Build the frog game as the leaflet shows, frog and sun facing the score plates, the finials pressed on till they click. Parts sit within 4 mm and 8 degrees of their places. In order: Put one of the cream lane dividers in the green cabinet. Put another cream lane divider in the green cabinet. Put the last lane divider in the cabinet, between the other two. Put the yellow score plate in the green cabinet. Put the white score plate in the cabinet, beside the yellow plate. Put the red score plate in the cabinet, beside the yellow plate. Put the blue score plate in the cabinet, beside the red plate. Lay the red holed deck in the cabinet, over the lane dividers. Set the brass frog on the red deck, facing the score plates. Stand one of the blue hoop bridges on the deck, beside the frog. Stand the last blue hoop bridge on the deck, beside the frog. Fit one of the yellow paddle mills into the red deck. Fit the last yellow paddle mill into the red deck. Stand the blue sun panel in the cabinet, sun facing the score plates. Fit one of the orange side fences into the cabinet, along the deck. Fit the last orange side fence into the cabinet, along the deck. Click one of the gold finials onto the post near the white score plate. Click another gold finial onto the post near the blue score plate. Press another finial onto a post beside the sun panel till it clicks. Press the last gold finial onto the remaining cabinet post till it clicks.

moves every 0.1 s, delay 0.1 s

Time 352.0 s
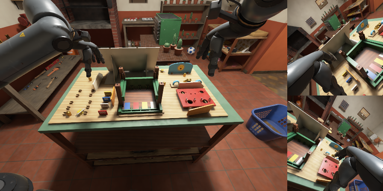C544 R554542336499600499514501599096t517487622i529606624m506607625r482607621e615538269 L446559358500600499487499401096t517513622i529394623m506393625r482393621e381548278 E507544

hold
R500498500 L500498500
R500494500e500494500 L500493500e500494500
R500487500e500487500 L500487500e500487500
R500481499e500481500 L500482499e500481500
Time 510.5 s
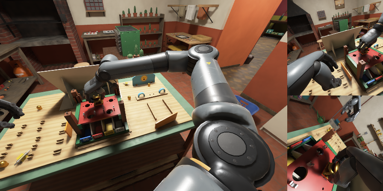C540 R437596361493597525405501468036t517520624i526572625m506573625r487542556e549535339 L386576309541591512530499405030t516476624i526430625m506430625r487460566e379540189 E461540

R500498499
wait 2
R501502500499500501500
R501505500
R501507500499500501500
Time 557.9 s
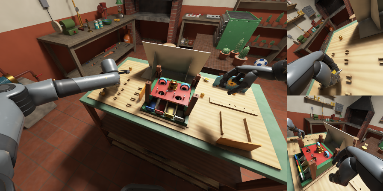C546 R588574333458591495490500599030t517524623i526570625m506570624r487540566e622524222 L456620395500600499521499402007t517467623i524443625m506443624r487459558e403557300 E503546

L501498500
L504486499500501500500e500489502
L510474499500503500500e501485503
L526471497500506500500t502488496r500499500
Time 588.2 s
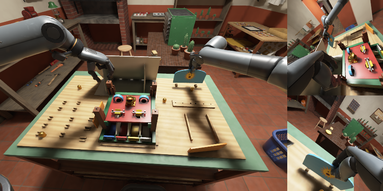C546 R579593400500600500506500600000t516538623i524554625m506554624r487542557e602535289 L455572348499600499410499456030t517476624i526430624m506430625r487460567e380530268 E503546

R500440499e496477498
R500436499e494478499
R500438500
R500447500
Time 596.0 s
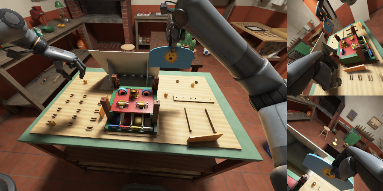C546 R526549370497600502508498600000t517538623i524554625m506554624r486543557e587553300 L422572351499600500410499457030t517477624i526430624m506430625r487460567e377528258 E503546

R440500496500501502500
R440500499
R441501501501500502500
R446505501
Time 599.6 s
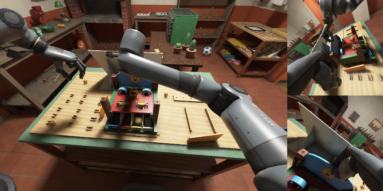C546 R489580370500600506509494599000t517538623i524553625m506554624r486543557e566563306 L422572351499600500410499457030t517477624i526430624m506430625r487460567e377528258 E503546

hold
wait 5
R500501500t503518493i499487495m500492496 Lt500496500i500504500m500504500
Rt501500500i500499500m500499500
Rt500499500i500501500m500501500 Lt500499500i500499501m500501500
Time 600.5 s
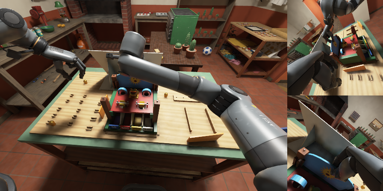C546 R489581370500600506509494599000t517537623i524553625m506554624r486543557e566564305 L422572351499600500410499457029t517476624i526431624m506430625r487460567e377528258 E503546

Rt500499500i500502500m500502500 Lt500494499i500501500m500502499r500500499
Rt500499499i500502499m500502499 Lt500499500i500501500m500501500r500499500
Rt500498500i500502500m500503500 Lt500496499i500503499m500503499
Rt500492500i501510499m500508500r500499504 Lt501492498i500505499m500505499r500500498
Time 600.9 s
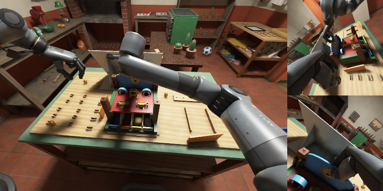C546 R489582370500600506509494599005t517534623i524556625m506556624r486543557e566564305 L422572351499600500410499457021t517471623i525433624m506434624r487460566e377528258 E503546

Rm500508500r500499505 Lt500502500i500500501m500499500r500501500
Rt500496500r500499505 Li500499501m500498501
Rr500499505
Rr500499505
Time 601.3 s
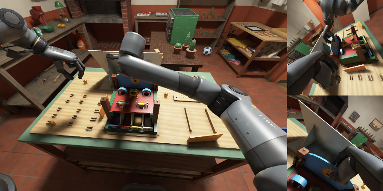C546 R489582370500600506509494599020t517528623i525565624m506564624r487542562e566564305 L422572351499600500410499457021t517471623i525434625m506434624r487460566e377528258 E503546

Rr500499504
Ri500499500
hold
hold
hold
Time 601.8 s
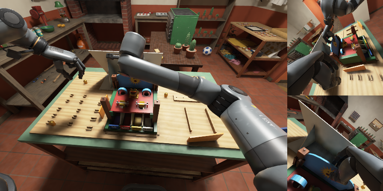C546 R489582370500600506509494599020t517528623i525565624m506565624r487540567e566564305 L422572351499600500410499457022t517473623i525434625m506434625r487460566e377528258 E503546

L502493498500501500500
L505479496500503500500
L517479489500508500500
L534494478500515500500
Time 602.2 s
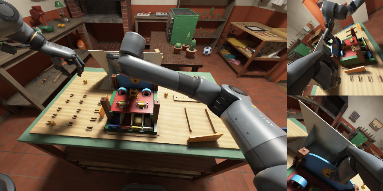C546 R489582370500600506509494599020t517528623i525565624m506565624r487540567e566564305 L426566349499600500407499463022t517473623i525434625m506434625r487460566e377528258 E503546

R501491500e500492502 L546507471500520500500
R501476500 L549513468499521500500
R511469495499498501500t500495500i500505500m500505500 L548514468499521500500e502501509
R528474486499496502500 L548515468500522500500e503502513
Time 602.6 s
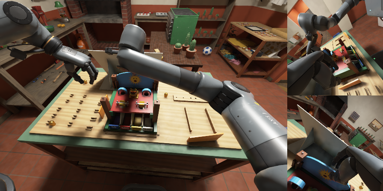C546 R491573369499600505508495600022t517528623i525566624m506566624r487540567e567560306 L446570335499600500400499493022t517473623i525434625m506434625r487460566e378528260 E503546

R544484479499495504500 L550514469500522500500
R553494476498494505500 L552514470500522500500
R556500475497493505500 L552514472500522500500
R556502474497493505500 L551514474500522499500
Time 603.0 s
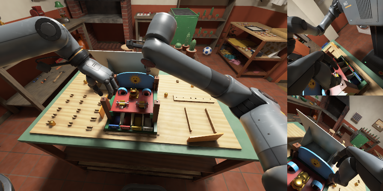C546 R511569359492600503499497600029t517524623i526570624m506570624r487540567e588565298 L467576322498600501403498526022t517473623i525434625m506434625r487460566e380532272 E503546

R555503474498493505500 L551514476499521499500e520515542
R554503474498493505500 L552514478499521500500e526515545
R556503473497493504500 L554514480500521500500e534516547
R556503474497493504500 L555514482500521499500e542515546
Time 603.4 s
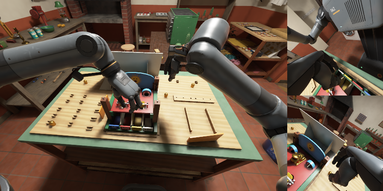C546 R532570349485599500491499600030t517523623i526570624m506570624r487540567e604571284 L487582313498600501415498552022t517473623i525434625m506434625r487460566e389537286 E503546

R555503474497493505500 L556513485500521499500e549515544
R555503474497494505500 L556513487500521500500e556512540
R555503474498493505500 L557513488500520500500
R555503474498493505500 L558513490500520499500
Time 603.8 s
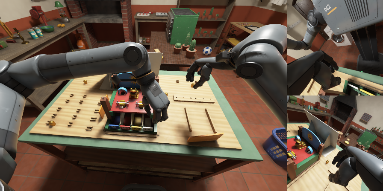C546 R555570337478597495481501598030t517523623i526570624m506570624r487540567e617576261 L511588307498600501435499576022t517473623i525434625m506434625r487460566e410543305 E503546

R556503474497493505500 L558512492500520499500
R556503474497493505500 L557513492501520499500e569506513
R556503474497493505500 L557513492501520499500e572504505
R556503474497493505500e499507474 L558513492500520499500e574505497
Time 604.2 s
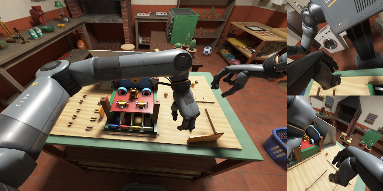C546 R581572324470595489469501595030t517523623i526570624m506570624r487540567e618585241 L539594303499600501465499594022t517473623i525434625m506434625r487460566e447548314 E503546

R556503474497493505500e505494470 L557514492500520499500e575505489
R556504474497493505500e510484468 L555517493501519499500e574505480
R551503476498494504500e510479471 L543522493501515499500e559502479
R542501480498495504500e507483480 L524529495500508500500e535499484
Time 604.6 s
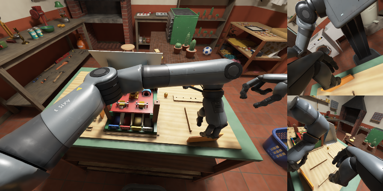C546 R604573313464592484460501592030t517523623i526570624m506570624r487540567e621581228 L561602299499600501491499600022t517473623i525434625m506434625r487460566e477550307 E503546

R526500487e505487489 L508525499500503499500e515497493
R510500495499498501500e503493495 L500512502
hold
hold
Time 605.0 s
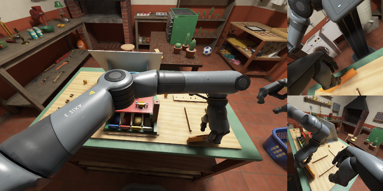C546 R612573309462591481457501590030t517523623i526570624m506570624r487540567e623577225 L564609299500600501494499600022t517473623i525434625m506434625r487460566e482549305 E503546

L500500499
hold
hold
hold
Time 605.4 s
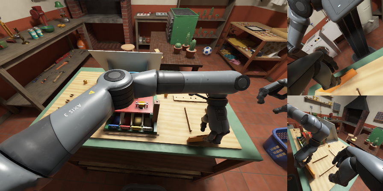C546 R612573309462591481457501590030t517523623i526570624m506570624r487540567e622577225 L564609299500600501494499600022t517473623i525434625m506434625r487460566e481549305 E503546

hold
L499509501e503497499
L498518503500500501500e503499498
L499520502e505503497
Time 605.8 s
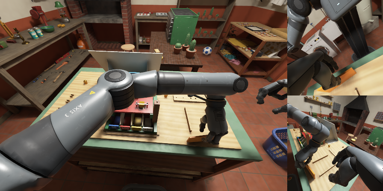C546 R612574309462591481457501590030t517523623i526570624m506570624r487540567e622578225 L563613300500600501494499600022t517473623i525434625m506434625r487460566e482549305 E503546

L500518501
L500510501
L499504500
hold
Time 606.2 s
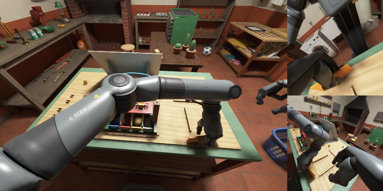C546 R612574309462591481457501590030t517523623i526570624m506570624r487540567e622578224 L563618300499600501494499600022t517473623i525434625m506434625r487460566e483552304 E503546

Lt500498501i500504500m500503500
L500499500t500496501i499506500m500505500
Lt500495500i499506500m500505500
Lt500494500i499507500m500505500
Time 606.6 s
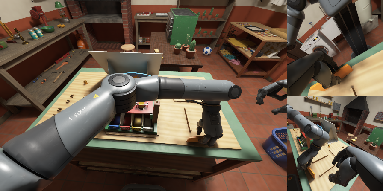C546 R612574309462591481457501590030t517523623i526570624m506570624r487540567e622578224 L563618300499600501494499600015t517470624i525439625m506438625r487460566e483552304 E503546

Lt500494500i499507500m500505500
Lt500495500i499507500m500505500
Lt500495500i499506500m500506500
Lt500499500i500503499m500506500
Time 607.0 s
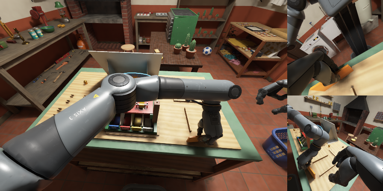C546 R612574309462591481457501590030t517523623i526570624m506570624r487540567e622578225 L563618300499600501494499600004t517465624i524445626m506444625r487460566e483552304 E503546

Lt501494498i499506498m500502499
Lt502482494i499511496m500505496r500499498
Lt503472488i499515494m500509494r500500497
Lt504470487i499517493m500512493
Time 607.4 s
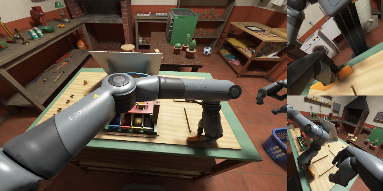C546 R612574309462591481457501590030t517523623i526570624m506570624r487540567e622578224 L563618300499600501494499600001t516464624i524447625m506445624r487460565e483552304 E503546

L500499500m500513493r500500497
L500494500i499518492r500500497
L500488500r500500497
L500485500r500500497
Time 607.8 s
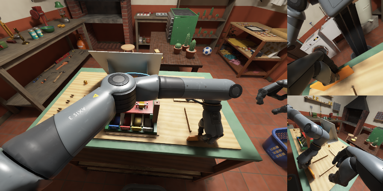C546 R612574309462591481457501590030t517523623i526570624m506570624r487540567e622578224 L563616300499600501494499600000t516463624i524447625m506446624r487460561e482551304 E503546

L499486500
L499492500t505471487r500499497
L500497500
hold
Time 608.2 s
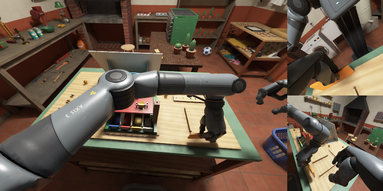C546 R612574309462591481457501590030t517523623i526570624m506570624r487540567e622578225 L563612300499600501494499600000t516463624i524447625m506446624r487459558e482549305 E503546

Lr500499499
L499497500e499494501
L498484500500499500500e498484502
L497468502500497500500e494479504
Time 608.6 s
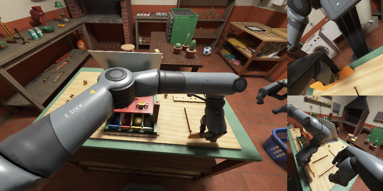C546 R612574309462591481457501590030t517523623i526570624m506570624r487540567e622577225 L563610300499600501494499600000t516463624i524447625m506446624r487458557e482547305 E503546

L490455508499491500500e480476509
L482450514499485500500e468475513
L473455522498478501500e457476514
L469463526498473501500e450478512
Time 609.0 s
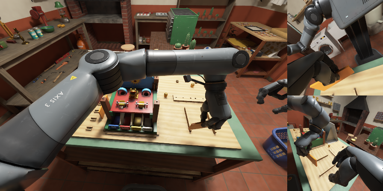C546 R612573309462591481457501590030t517523623i526570624m506570624r487540567e622577225 L556589306499600500472500596000t516463624i524447625m506446624r487458557e469535310 E503546

L467471527497471501500e447483509
L467475527497471500500e447483504
L467477527497471501500
L467477527498472501500
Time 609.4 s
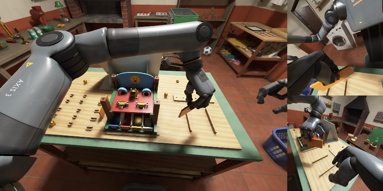C546 R612573309462591481457501590030t517523623i526570624m506570624r487540567e622577225 L544579317499600496438502578000t516463624i524447625m506446624r487458557e451529312 E503546

L468477527498472501500
L468477527498472501500e459482488
L467477527498472501500t506471487r500499500e461480484
L467478526498471501500e465482483
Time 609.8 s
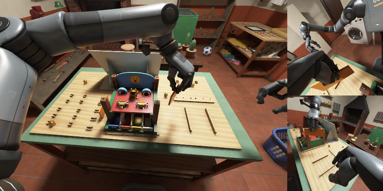C546 R612573309462591481457501590030t517523623i526570624m506570624r487540567e623577225 L530569329500600493411503545000t516463624i524447625m506446624r487458557e432522309 E503546

L467480526498471501500e467485482
L469487525498473500500e472488483
L480506518499482500500e482496489
L491523508499492500500e491504497
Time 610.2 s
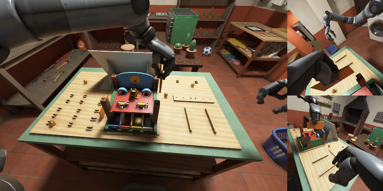C546 R612573309462591481457501590030t517523623i526570624m506570624r487540567e623577225 L516563340503599490400504504000t516463624i524447625m506446624r486457557e416515301 E503546

L498519503
L500507501
hold
hold
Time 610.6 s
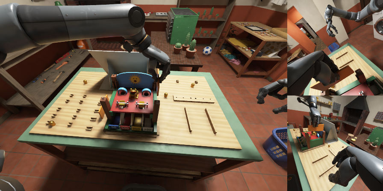C546 R612573309462591481457501590030t517523623i526570624m506570624r487540567e622577225 L515569341503599490400503502000t516463624i524447625m506446624r486457557e415516301 E503546

hold
hold
hold
L500502499501500500500
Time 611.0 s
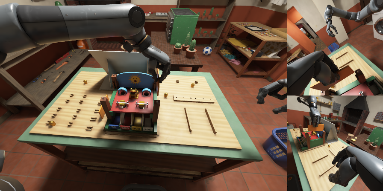C546 R612573309462591481457501590030t517523623i526570624m506570624r487540567e622577225 L515568341503599490400503502000t516463624i524447625m506446624r486457557e415516301 E503546

L500505498
L499507499
L499508500
L500507501
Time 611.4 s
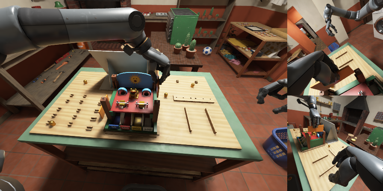C546 R612573309462591481457501590030t517523623i526570624m506570624r487540567e623577225 L515571340503600491400503502000t516463624i524447625m506446624r486457557e415517301 E503546

L500505502
L500505501501500500500t506471487m500512494
L500506499503500500500
L500508498504500500500
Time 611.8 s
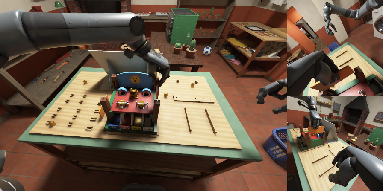C546 R612573309462591481457501590030t517523623i526570624m506570624r487540567e622577225 L515574341503600493400503502000t516463624i524447625m506446624r486457557e414518301 E503546

L500509497504500499500
L500510498503500499500
L499511498503500500500
L499511499
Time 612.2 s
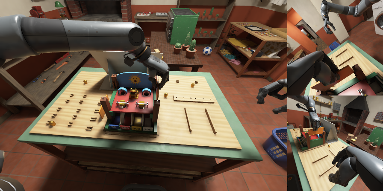C546 R612573309462591481457501590030t517523623i526570624m506570624r487540567e623577225 L515578340504600498400504503000t516463624i524447625m506446624r486457557e413518300 E503546

L500511499e500500500
L500515499e501501501
L501519500e502504503
L500521500
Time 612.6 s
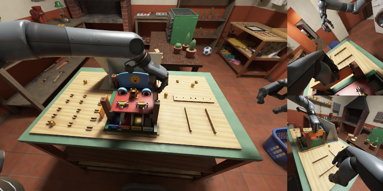C546 R612573309462591481457501590030t517523623i526570624m506570624r487540567e622577225 L515584340504600498400504503000t516463624i524447625m506446624r486457557e413519301 E503546

L500520500
L500516500
L500511500
L500506499
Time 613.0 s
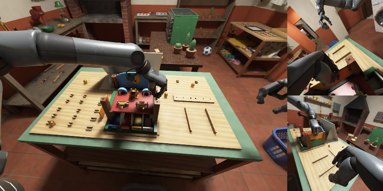C546 R612573309462591481457501590030t517523623i526570624m506570624r487540567e623577225 L515592340504600498400504503000t516463624i524447625m506446624r486457557e414522303 E503546

hold
hold
L500501500
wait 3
Lt503485495i499509497m500506497
Lt500501500i500501500m500501500
Li500499500m500499500
Lt500501500i500499500m500498500
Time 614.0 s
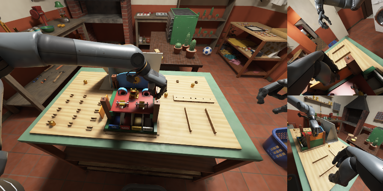C546 R612573309462591481457501590030t517523623i526570624m506570624r487540567e623577225 L516592340504600498400504503003t516465624i524446626m506445625r486457557e414522303 E503546

Lt500501500i500498500m500497500
Lt500502500i500497500m500497500
Lt501508499i501488499m500492500r500501504
Lt501506500i501490499r500502506
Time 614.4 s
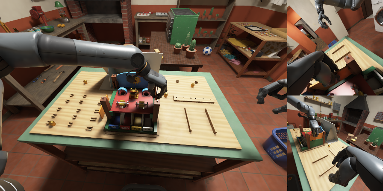C546 R612573309462591481457501590030t517523623i526570624m506570624r487540567e623577225 L515593340504600498400504503006t516466624i524445626m506443625r486457557e414522303 E503546

Lt501503500i501493499m500495500r500502507
Li500499500r500501505
L500491500r500500504
L499474500t500499500
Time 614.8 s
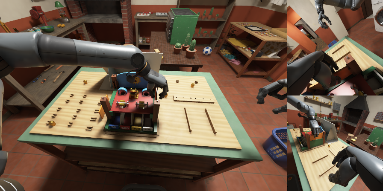C546 R612573309462591481457501590030t517523623i526570624m506570624r487540567e623577225 L515592339504600498400504503019t517471624i525435625m506436625r487460565e414522302 E503546

L494467500500493500500t500501500i500498500m500498500e494481488
L486471500499482501500
L479483500497474503500
L476494501497471503500
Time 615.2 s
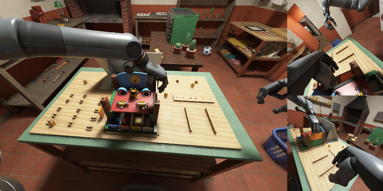C546 R612573309462591481457501590030t517523623i526570624m506570624r487540567e622577225 L512581340503600498401503490021t517472624i525434625m506434625r487459566e411515297 E503546

L476502502497471503500e491476477
L476503502497471503500
L477503502497470503500
L477503501497470502500
